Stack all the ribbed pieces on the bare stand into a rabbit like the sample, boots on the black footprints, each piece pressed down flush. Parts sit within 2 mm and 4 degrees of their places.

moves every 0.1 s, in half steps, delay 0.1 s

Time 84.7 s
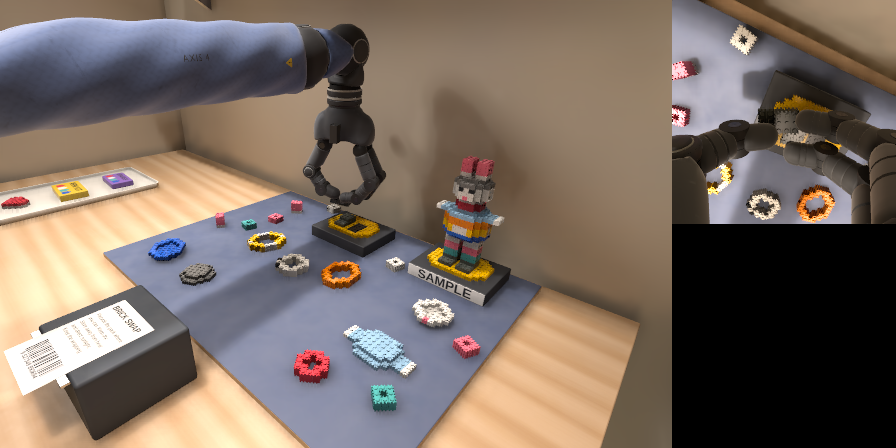C525 R506568425501600504597500474009t500483659i515520662m485511657e421508322

R522494474502434499500
R521496475502434499500
R518500475502434496500
R518500478502436496500
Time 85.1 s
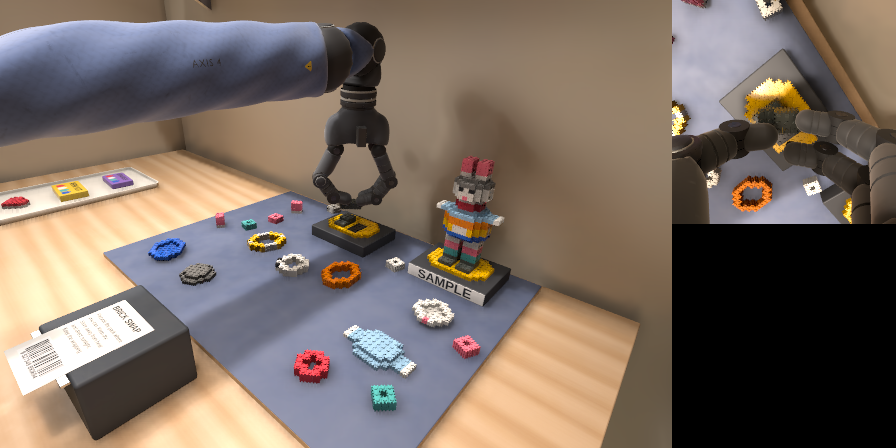C525 R512568420501600506597497524009t500483659i515519662m485511657e423509319

R515506480500438497500
R513508484500442497500
R505516491502450496500e522492495
R501518494502460496500e520492496
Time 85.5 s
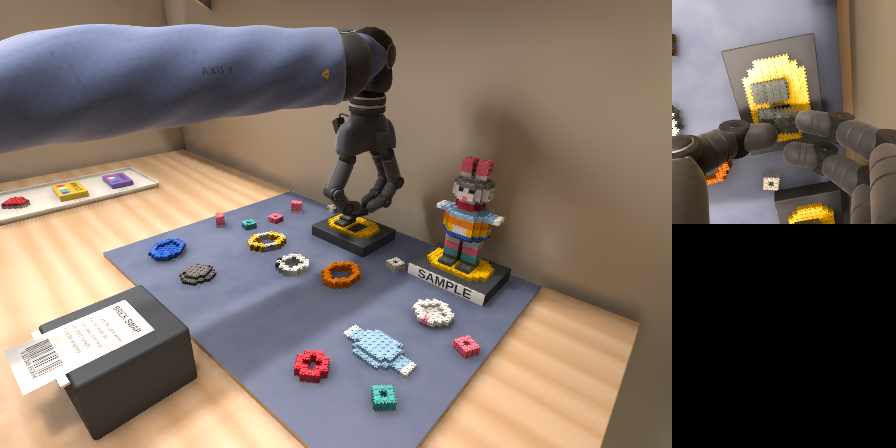C525 R515571417502600507578494562009t500483659i515519662m485511657e425509317

R497510497502478499500
R497500500501492502500
R497496500
hold
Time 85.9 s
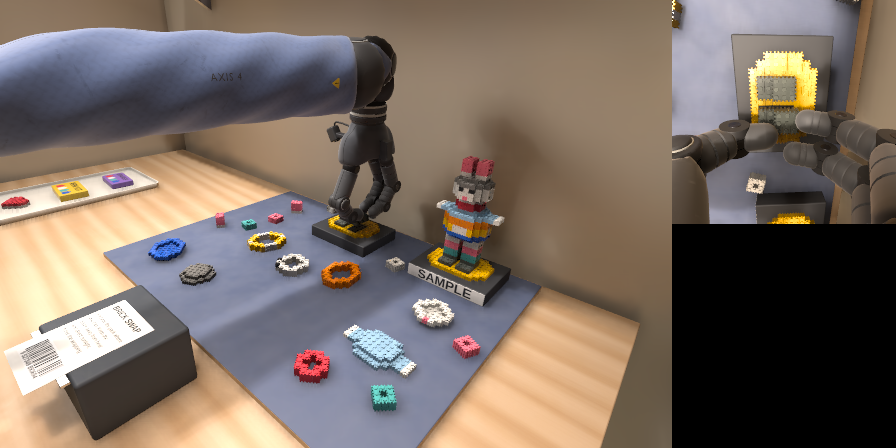C525 R515572417501600507571494570009t500483659i515519662m485511657e426509317

R497498500499500498500
R496504498501498494500
R496510495502496493500
R496510495
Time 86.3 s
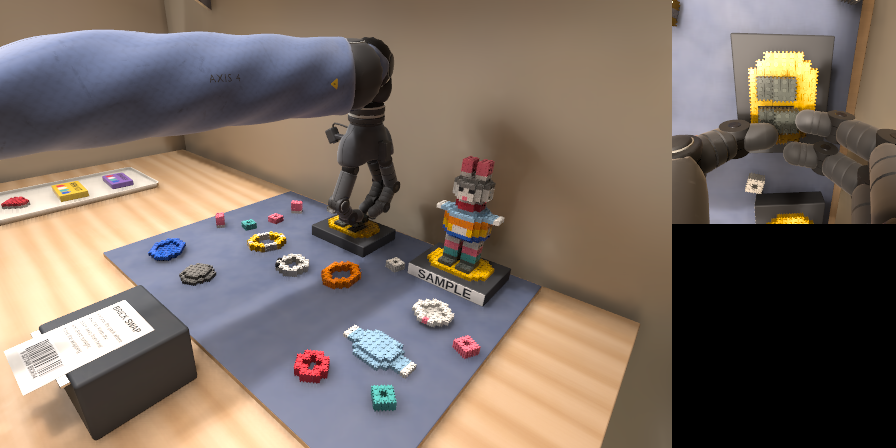C525 R514574416504600508570492571009t500483659i515519662m485511657e426510315

R499506498t500506497i500487493
R498504501502500499500
R497504500
R497506500
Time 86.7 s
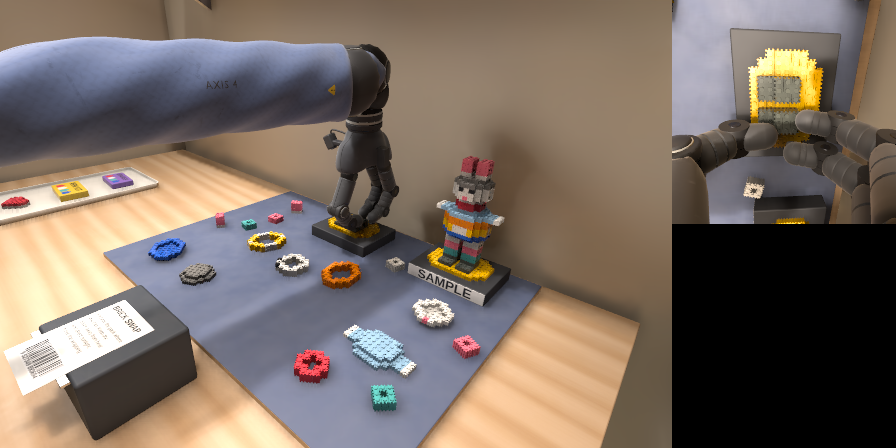C525 R515575416505600509569491571009t500483659i515519662m485511657e426510314

R497508500
R497510500
R497512500
hold
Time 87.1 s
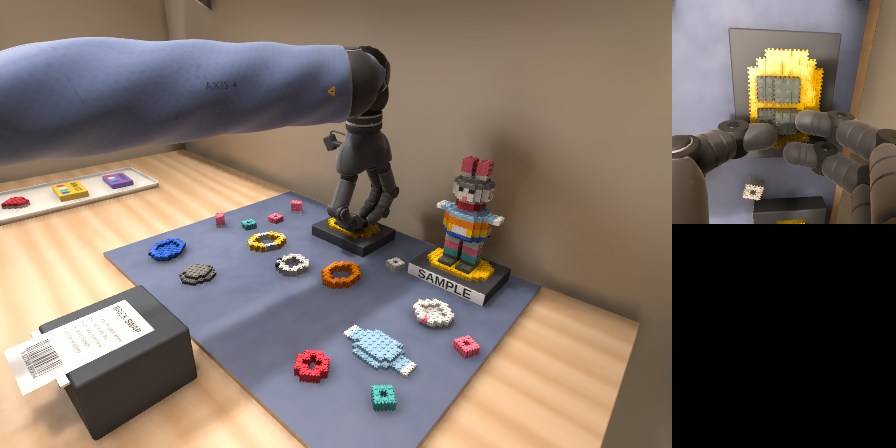C525 R515576416505599509569490571010t500482659i515519661m485511657e426510314

hold
R496504498t500505498i500491496
R497496500t500502500i500497499
R497486500t500499500i500501500m500501500
R496478495t500498500i500502500m500502500
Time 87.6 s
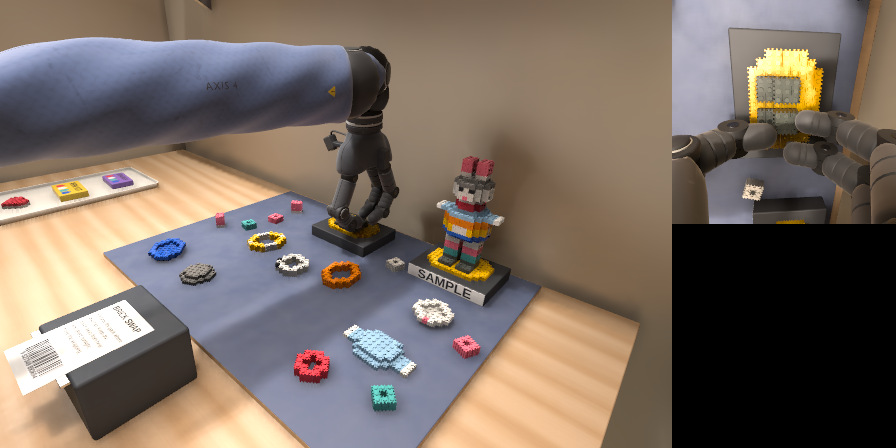C525 R515575416505600509569491571010t500482659i515519661m485511657e426510314

R496478473498506501500t500496499i500504500m500504500
R497486446498512501500t500497500i500501500m500507501
R499492423498518501500m500507502
R499494410497522503500
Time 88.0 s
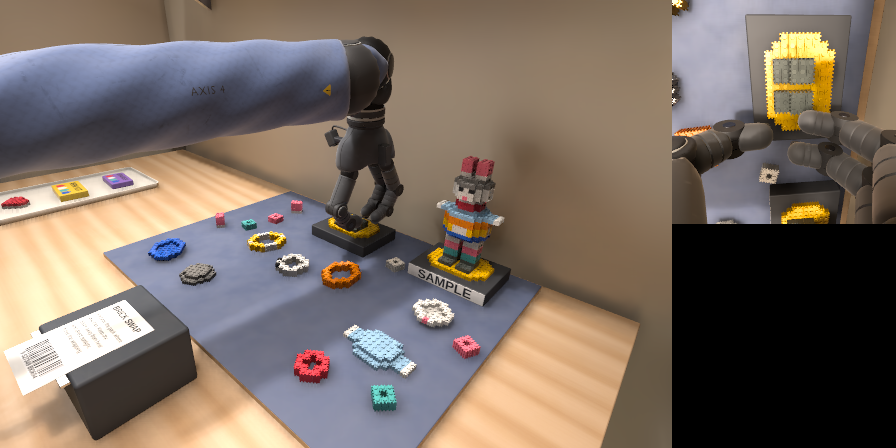C525 R515572406504600508575492566018t500478659i515521661m485517658e421515309

R498494403497524503500m500503502
R498496398497524503500m500502501
R497496393497524503500
R498496390497526503500
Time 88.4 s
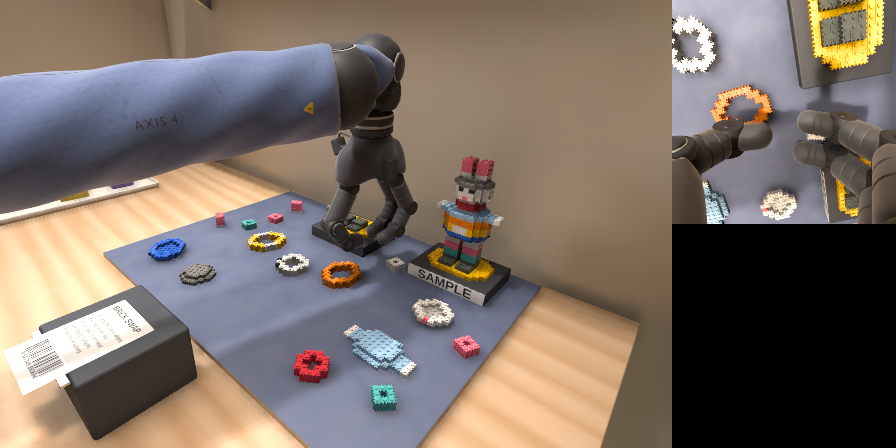C525 R515572384503600506585494552019t500478659i515521661m485520660e413522300

R498498390497526503500
R496498389495526504500
R496498389495526504500
R498498390497526503500
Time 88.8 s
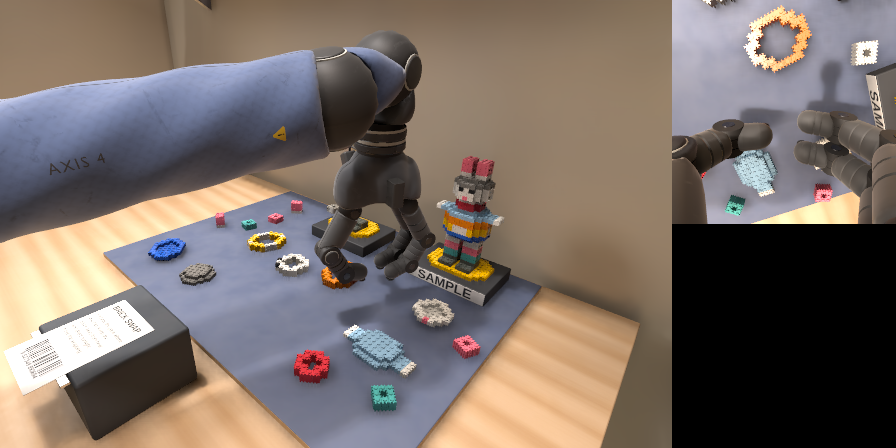C525 R515572361502600504594497534020t500478659i515521661m485520660e405527291

R498502390496526501500
R499504395496526501500
R497508402496524501500
R496512410497522503500
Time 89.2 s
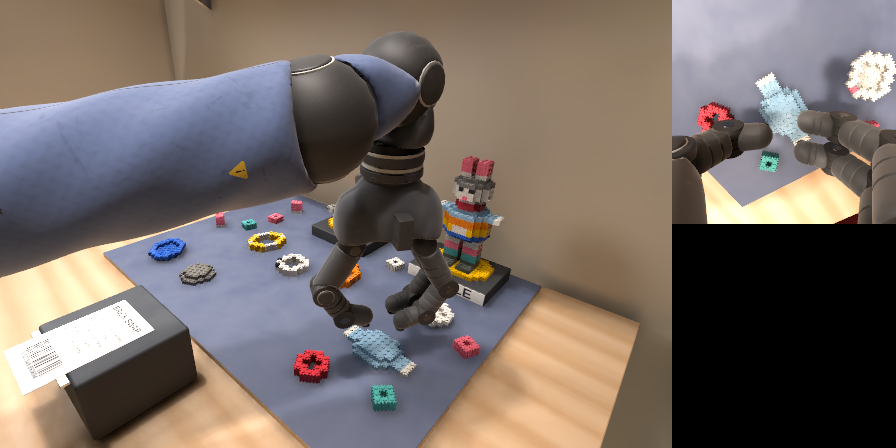C525 R516573338501600503599498516020t500478659i515521661m485520660e399531282

R497516427496518501500
R499518446496516501500
R499510470
hold
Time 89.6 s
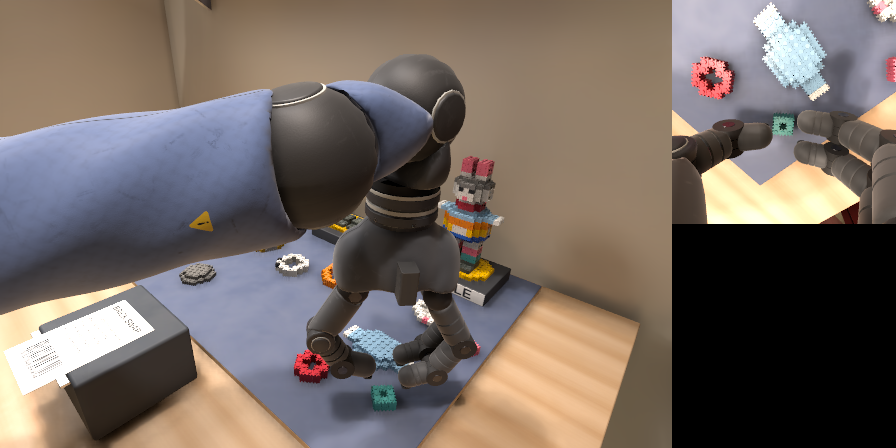C525 R516577326500600501600500505020t500478659i515521661m485520660e397532276

R497496500
hold
R497500500
R497512500500502500500
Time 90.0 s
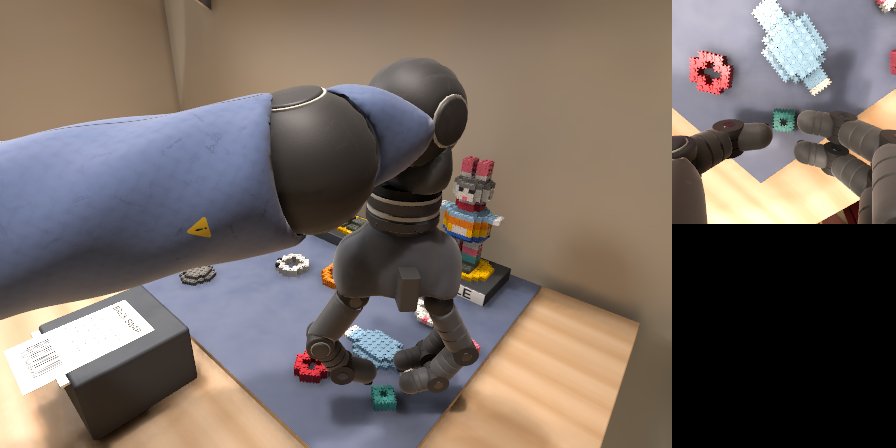C525 R516577326500600500600500505020t500478659i515521661m485520660e397532275

R496524498
R497526500
R497518500500500500500
R497508500
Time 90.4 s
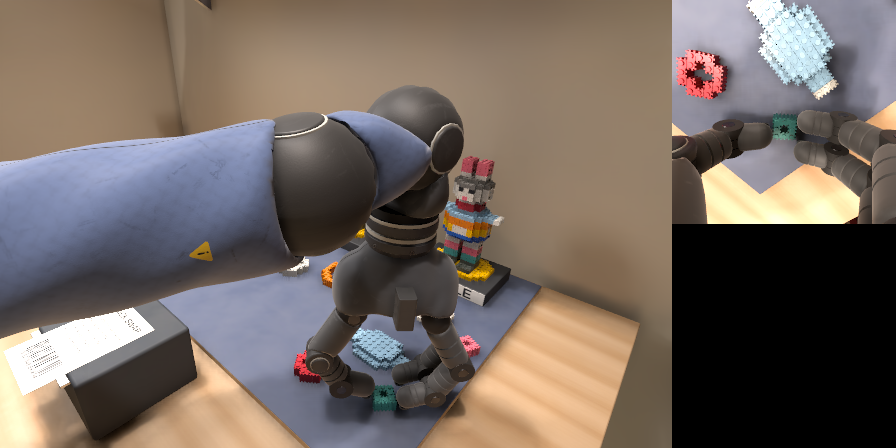C525 R516583325500600500600500504020t500478659i515521661m485520660e397532274

hold
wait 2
Rt500505500i500494499m500495500
hold
Rt500505500i500495500m500495500
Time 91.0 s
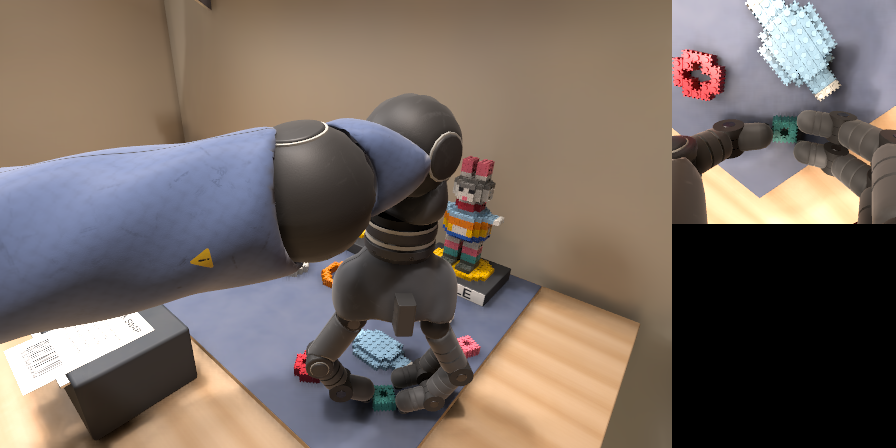C525 R516583325500600500600500505015t500480659i515518660m485518660e397533274

Rt500501499i500499499m500499499
Rt500503497i500497498m500497498
Rt500506495i500494496m500495496
R497492500t500507496m500494497
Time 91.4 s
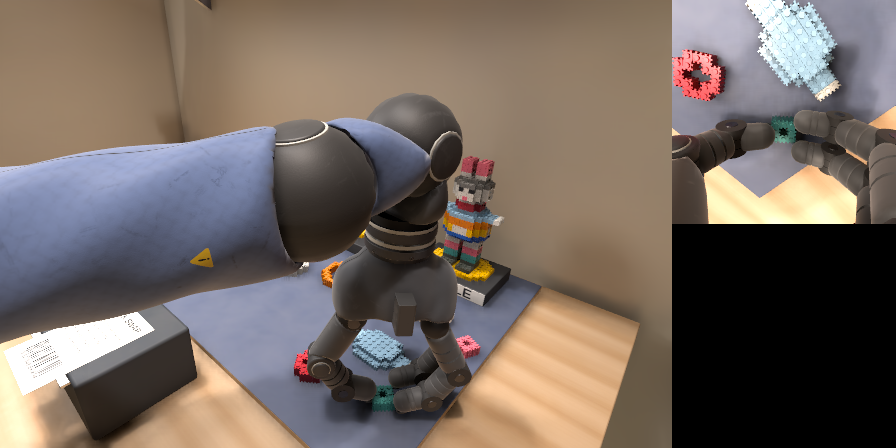C525 R516583325500600500600500505015t500480659i515518660m485518660e397533274

R497484500t500508496
R498472510500498500500i500494497
R498458525500492500500e513494528
R497448549500486500500e519490539
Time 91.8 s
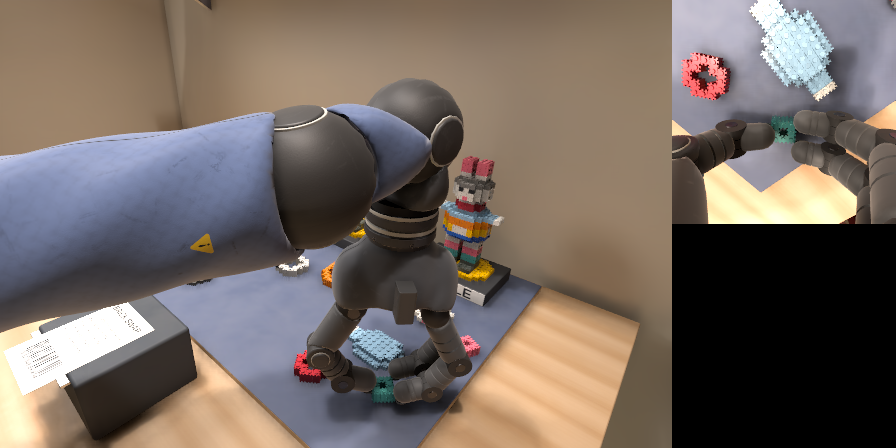C525 R515579327500600500600500506015t500480659i515518660m485518660e397532275

R493448570500482500500e524488542
R492456584499480498500e527486542
R491468593500478500500e530484545
R490480601500478500500e531482547
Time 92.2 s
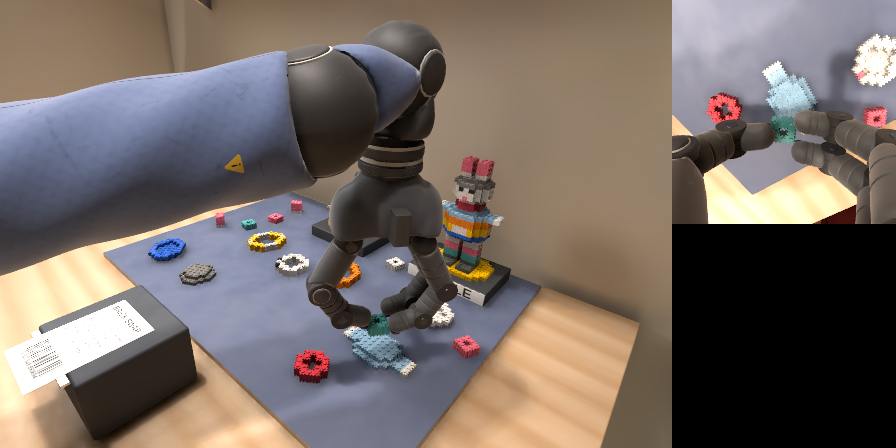C525 R514570345500600500598500521014t500480659i515518660m485518660e402530285

R491486606500476500500e532480549
R490492607500476500500
R491496609501476502500
R491498609503476500500
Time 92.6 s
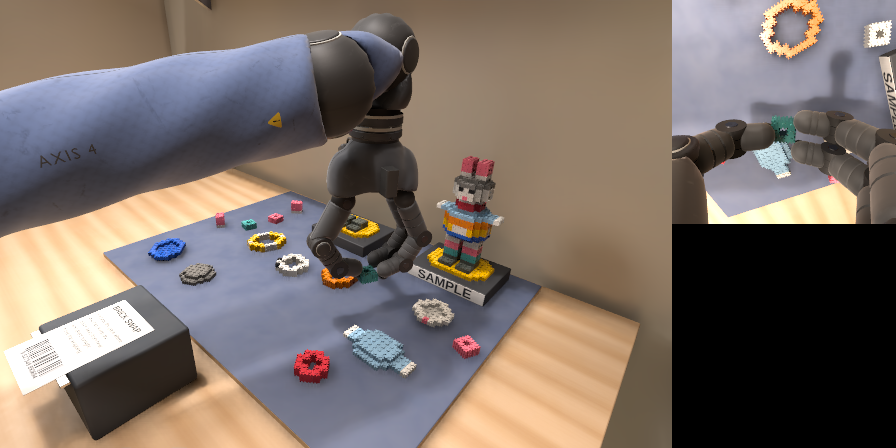C525 R512568368500600499592500538014t500480659i515518660m485518660e408525295

R490498610503476500500
R488498608502476499500
R488498608502476499500
R490498607503476500500
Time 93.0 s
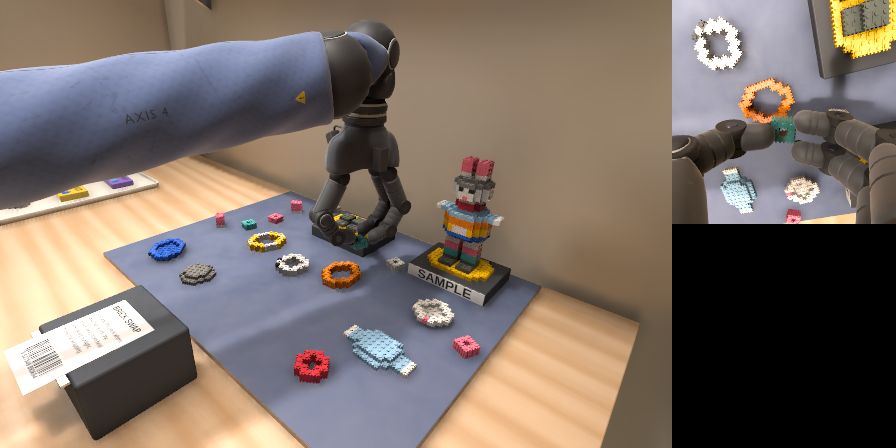C525 R510569391500600499584500554014t500480659i515518660m485518660e415519305

R490500604503476500500
R491500599503476500500
R491500593503478500500
R491500583502480499500
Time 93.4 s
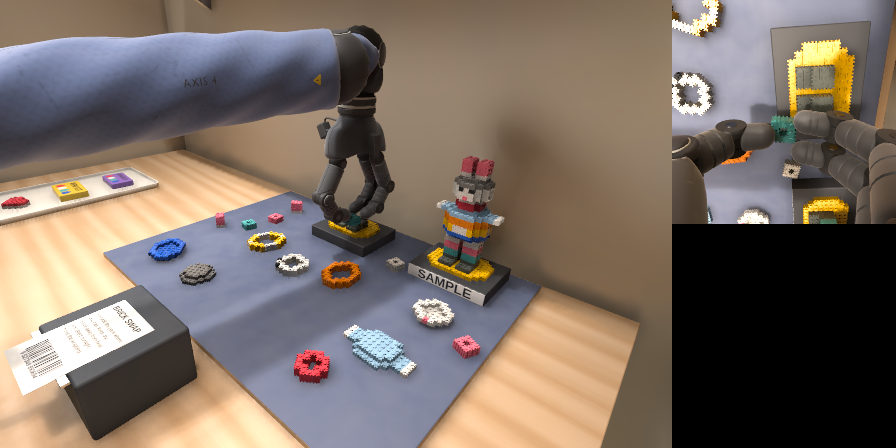C525 R509569413500600499573501568014t500480659i515518660m485518660e423510317

R492500569502482499500
R494500544503488500500
R497498518
hold
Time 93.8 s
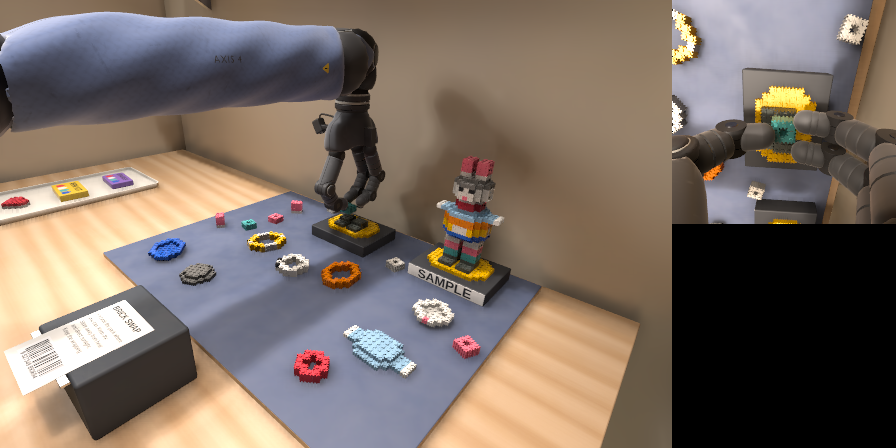C525 R508570423500600499567501574014t500480659i515518660m485518660e427505323

hold
hold
R497502500
R497506500500502500500
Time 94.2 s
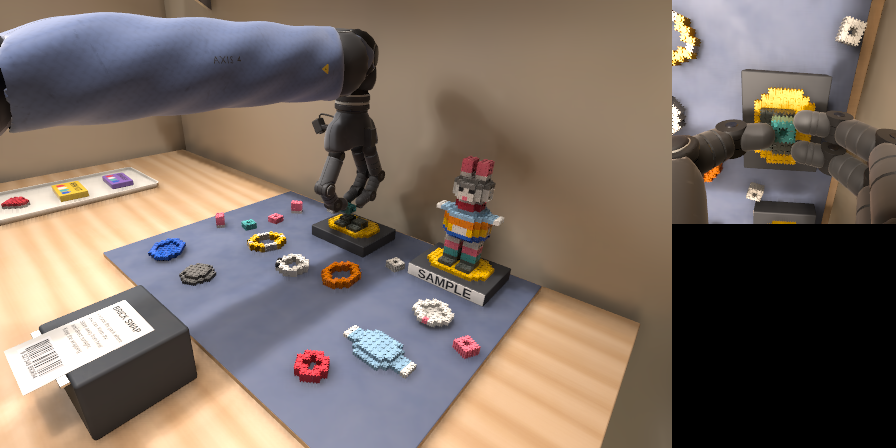C525 R508570423500600500567500574014t500480659i515518660m485518660e426505323

R499508498
R499506498
R497506500
R497504500
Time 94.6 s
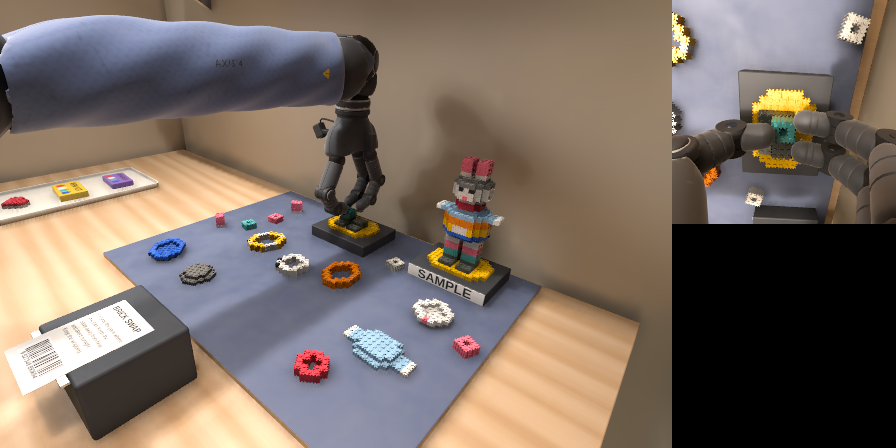C525 R508572423500600500568500574015t500480659i515518660m485518660e427505322

R496508498
R496510498
hold
hold
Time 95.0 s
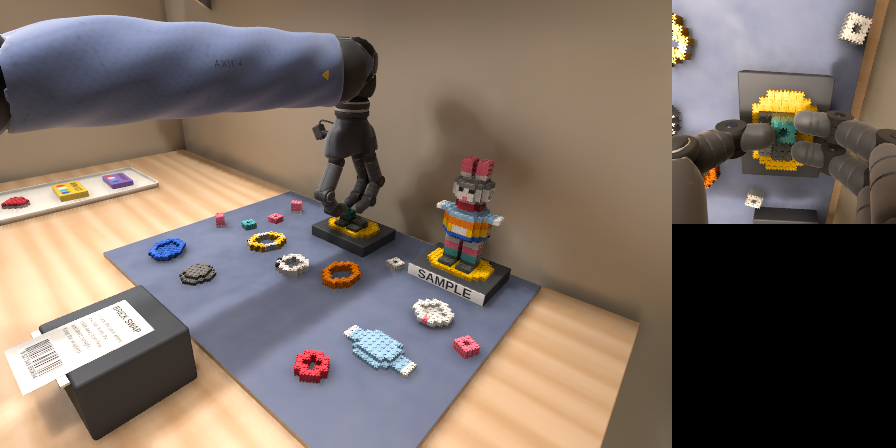C525 R508573423500600500568500574015t500480658i515518660m485518660e427505322

R497504500t500506498i500495498m500495498
R497498500t500502499i500498499m500498499
R497488500t500499500i500501500m500501500
R493478501t500498500i500502500m500502500
R471472503500504500500
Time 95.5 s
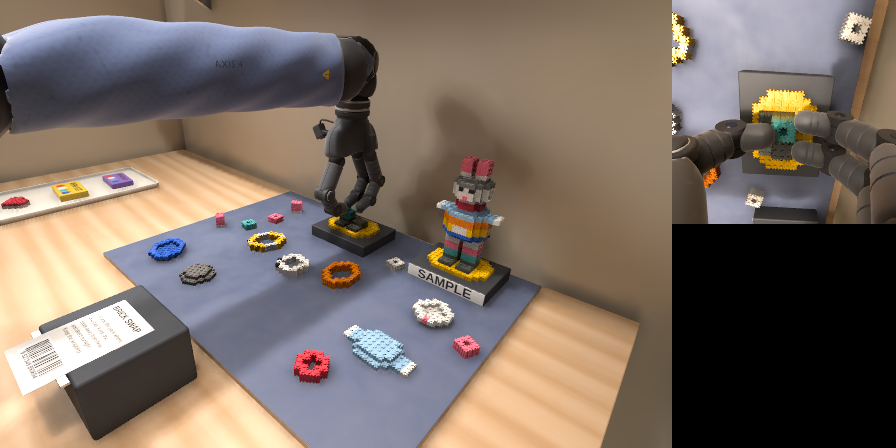C525 R508571423500600500568500574016t500480658i515519660m485519660e426506322

R443476506500508500500i500502500m500502500
R412486510499510498500
R394496513499512498500
R385510512500512500500
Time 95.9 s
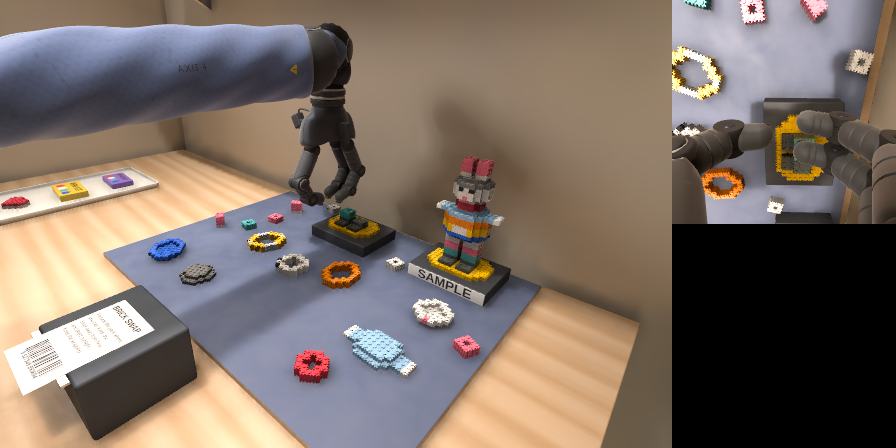C525 R494568425500600500572500570019t500479658i515520660m485520660e418510321

R387520511500514500500
R388528509498514501500
R393532508498514501500
R410526507500512500500
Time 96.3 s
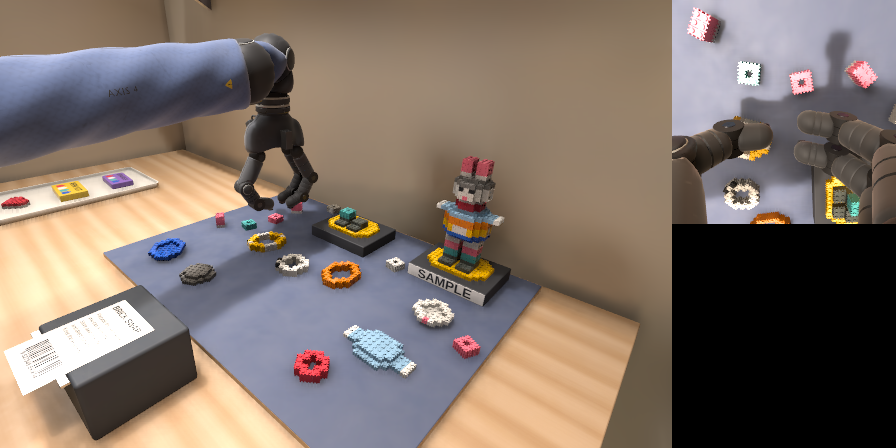C525 R468574427500600500579500561019t500479658i515520660m485520660e402519315

R436520504500510500500
R467510501
R487502500
hold
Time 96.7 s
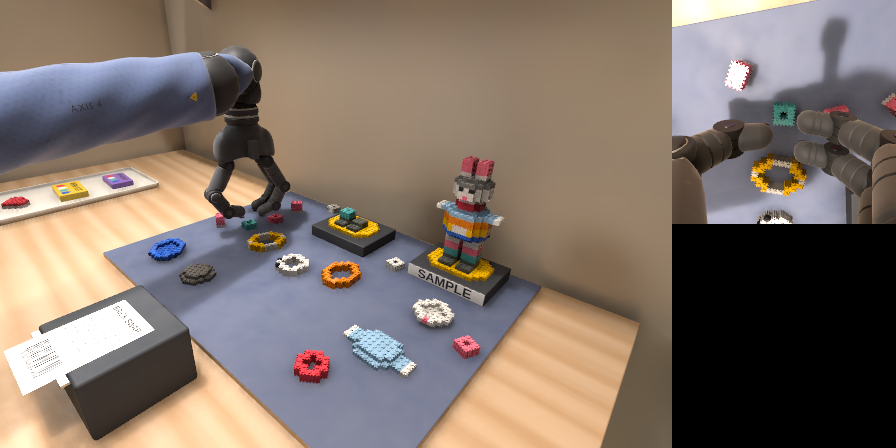C525 R460577427500600500582500557019t500479658i515520660m485520660e398521313

hold
R499510498
R499522498
R499524498
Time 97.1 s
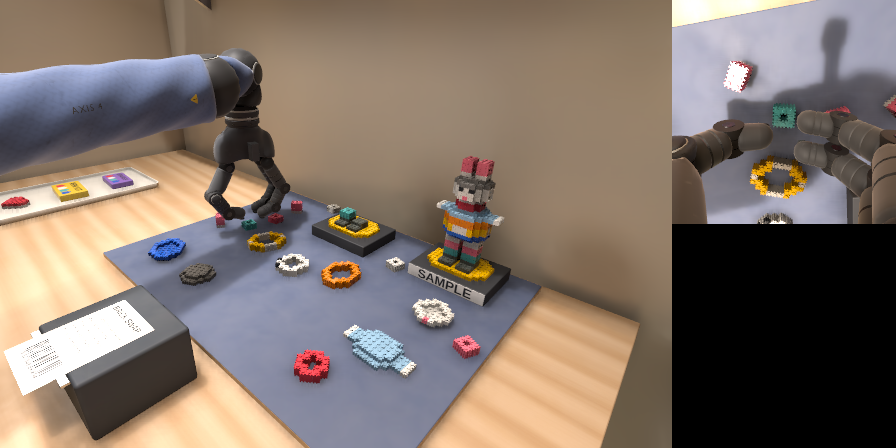C525 R460580427500600500582500557019t500479658i515520660m485520660e398521313

R499518498
hold
hold
hold
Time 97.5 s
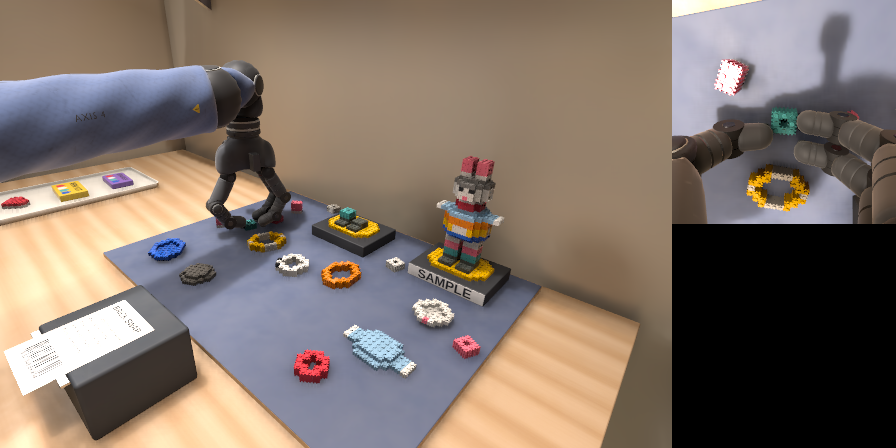C525 R460582427500600500582500557019t500479658i515520660m485520660e398521312

R497498500t500505500i500495500m500495500
hold
Rt500505500i500495500m500495500
Rt500500499i500499499m500500499
Rt500503497i500496497m500499498
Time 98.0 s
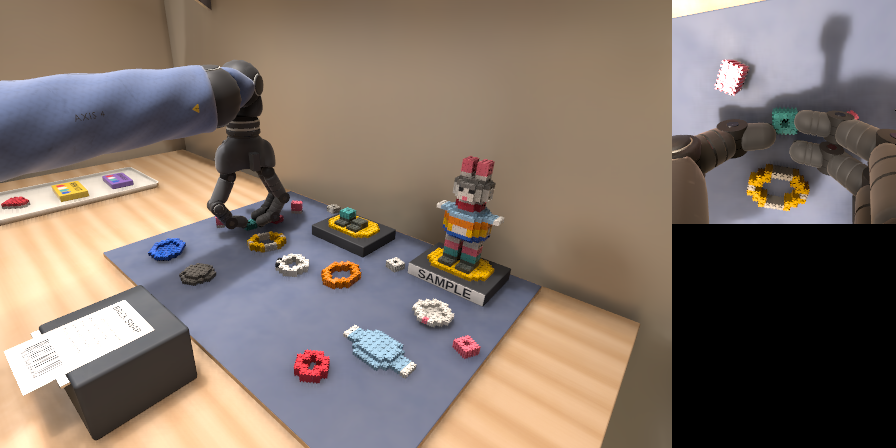C525 R460582427500600500582500557013t500481659i515518661m485516660e398521312

Rt500506496i500494497m500497498
R497494500i500494497m500496498
R497486500t500507497i500493497
R506472498i500492496m500497499
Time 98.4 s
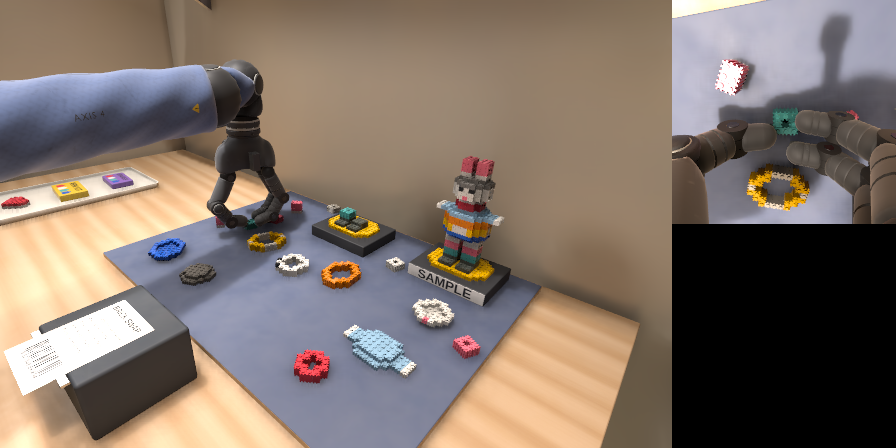C525 R460582427500600500582500557011t500482658i515519661m485513658e398522312

R525458492502498499500i500491496
R547452487503496497500t500507497
R564452481503494497500
R579452476503494497500
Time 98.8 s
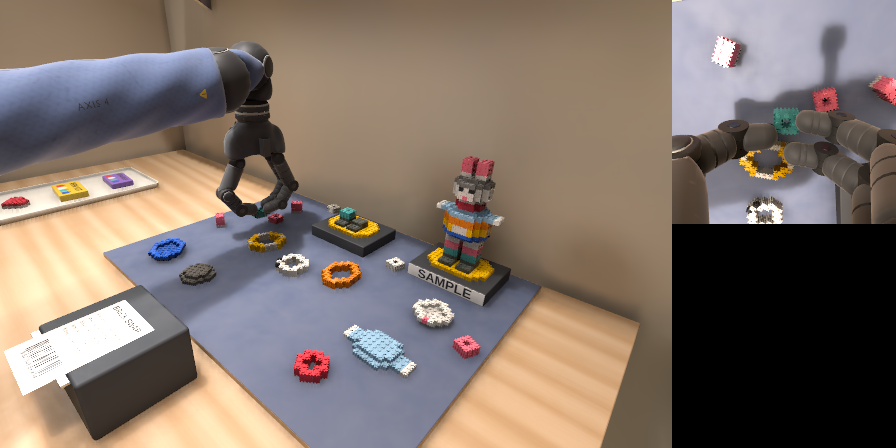C525 R469573424501600502580498560010t500483659i515520661m485511657e400521313

R588456474503494497500i500489495m500499500
R591464472502492499500
R594470472502492499500
R595476474503494497500
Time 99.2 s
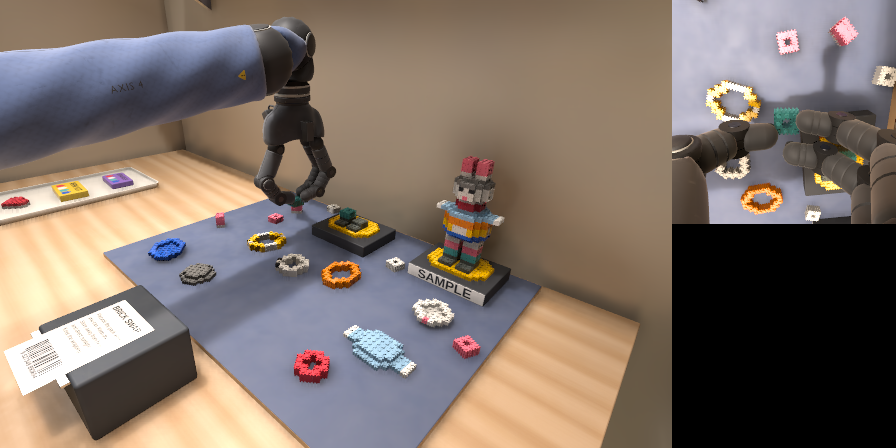C525 R489565419502600504577496564009t500483659i515520661m485510657e408517315

R592480476503492497500
R583490481503492497500
R575502487502494496500
R561518496502494496500
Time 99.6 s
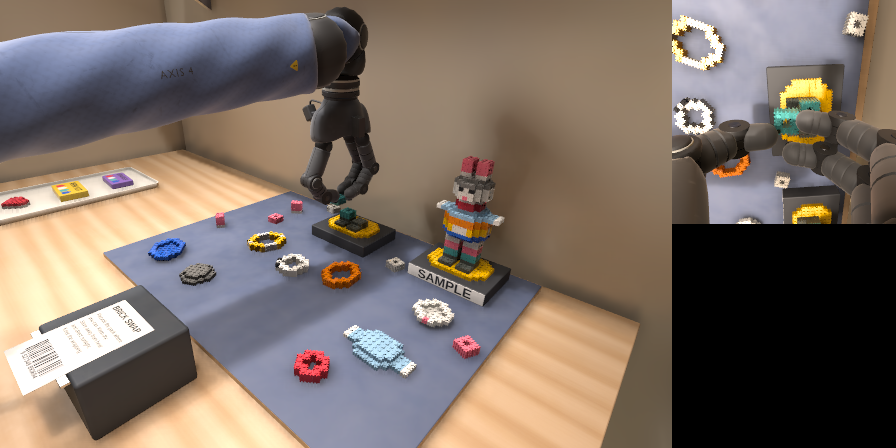C525 R506564415502600506574494567009t500483659i515520661m485510657e416514316

R544528506505494496500e548478499
R525528505
hold
R498500501
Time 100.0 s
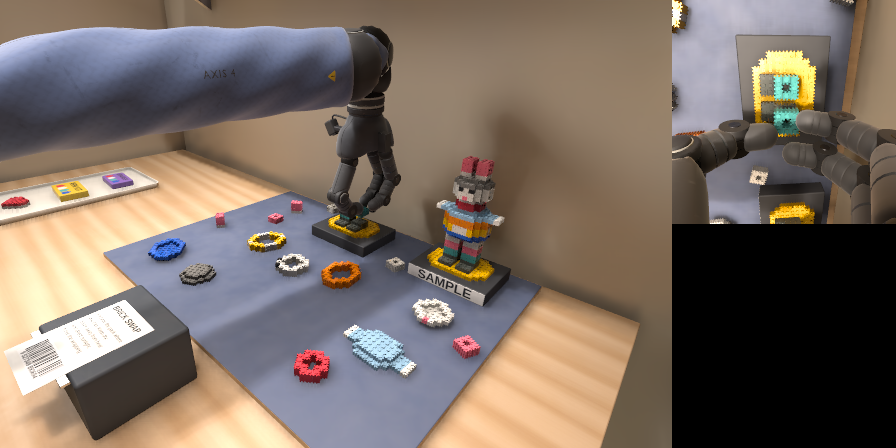C525 R515570416504600508572492569009t500483659i515520661m485510657e425510316

hold
hold
R497504500497498503500
R498510501495498507500
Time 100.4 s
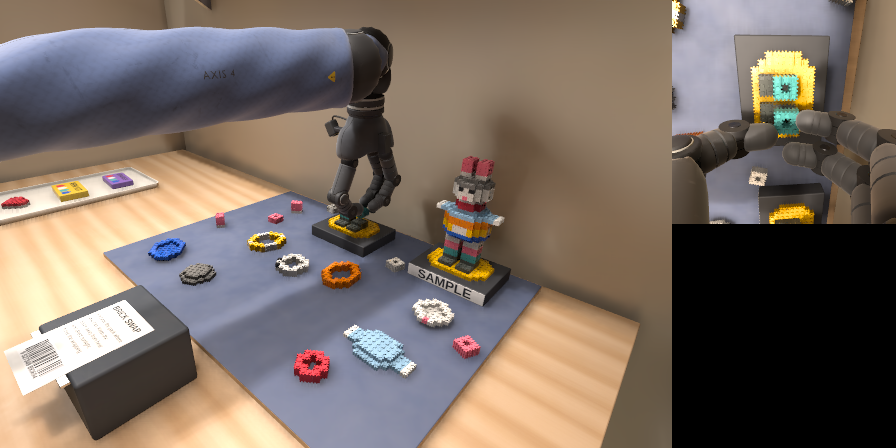C525 R515570416503600507571493570009t500483659i515520661m485510657e426510316

R498510501497498505500
R496508501
R494504499
R496504498
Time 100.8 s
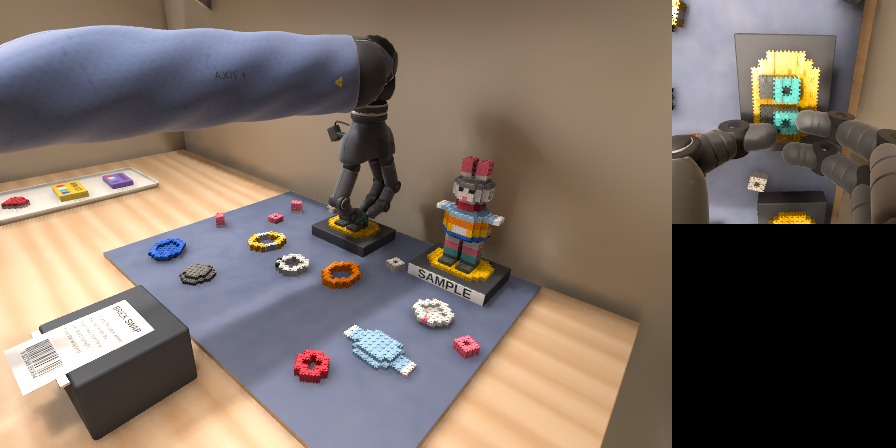C525 R515572416501600506571496570009t500483659i515519661m485510657e427508317

R496506498
R496510498
hold
hold
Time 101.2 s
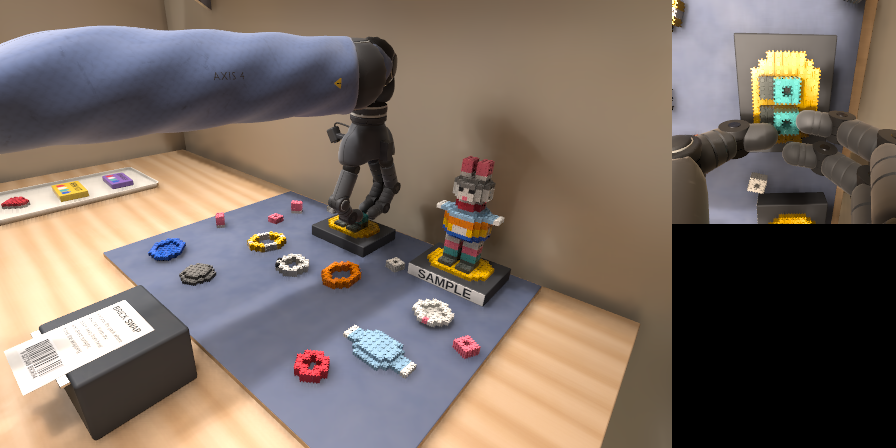C525 R515573416501600506571495570009t500483658i515520661m485510657e427508317

R497504500t500505498i500492497
R497498500t500502499i500497499
R497488500t500499500i500501500m500501500
R497478497t500498500i500502500m500502500
R497474474499504498500t500496500i500504500m500504500
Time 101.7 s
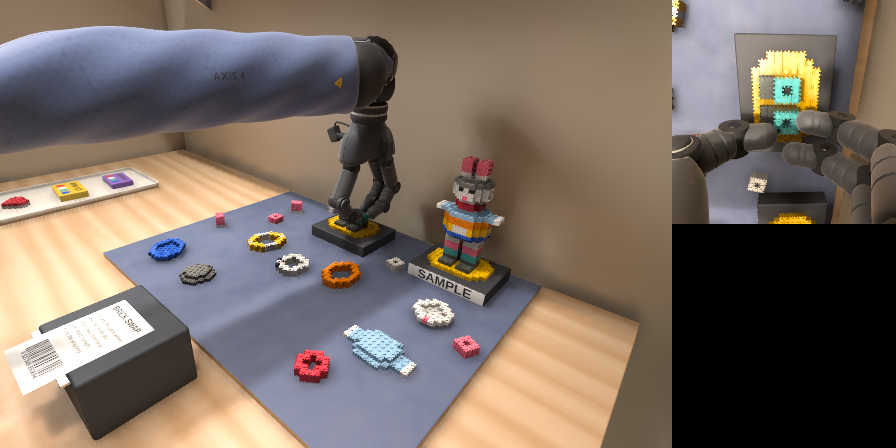C525 R515571416500600506571495570011t500482659i515520661m485511657e426508318

R495480447497508500500t500496500i500502500m500507501
R499486423497510500500i500499500m500507502
R503488412498512501500i500498499m500506502
R505496402498514501500m500504502
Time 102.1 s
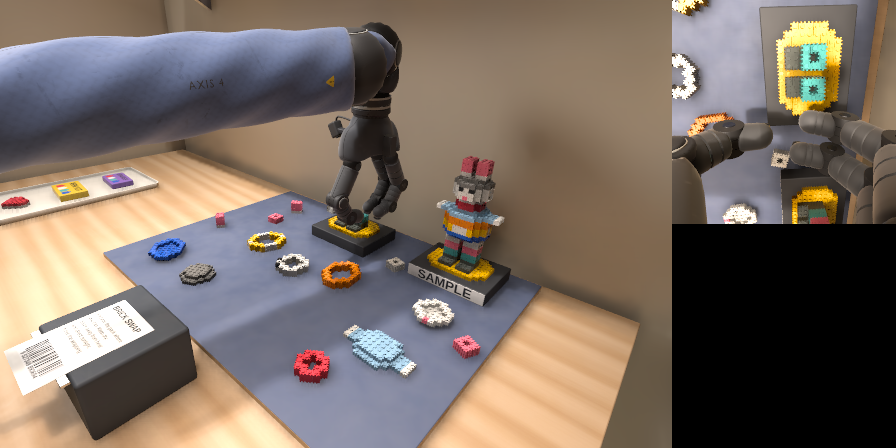C525 R515568401501600505576496565019t500478659i515521661m485518659e420515311

R510500399496514501500
R518502397496514501500
R528502396496516501500
R538506398497516500500
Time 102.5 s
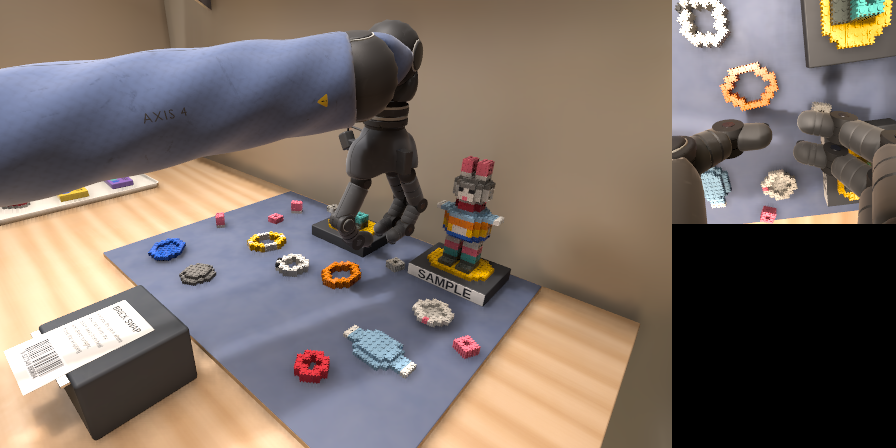C525 R519569382500600504581497558020t500478659i515521660m485520660e416519304

R549508402497516500500
R558512403496516501500
R561512408496516501500
R561514416497514500500
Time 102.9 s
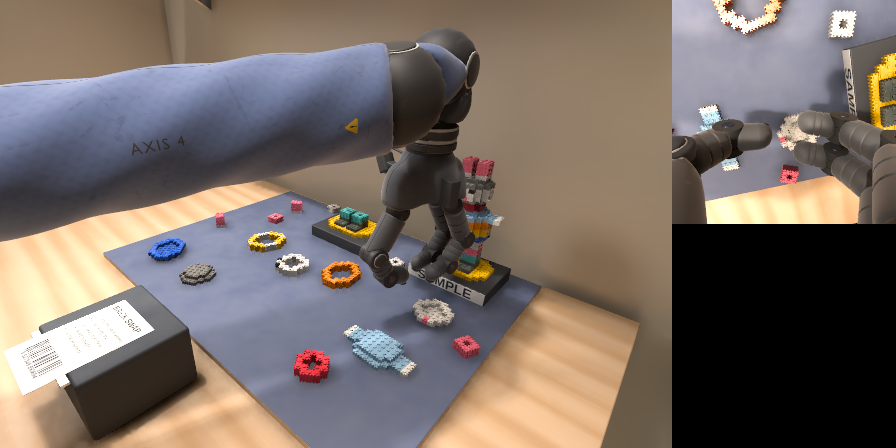C525 R532572359500600502589499547020t500478659i515521660m485520660e421521294

R555516426499514498500
R545518442497512500500
R532518458497510500500
R516510476
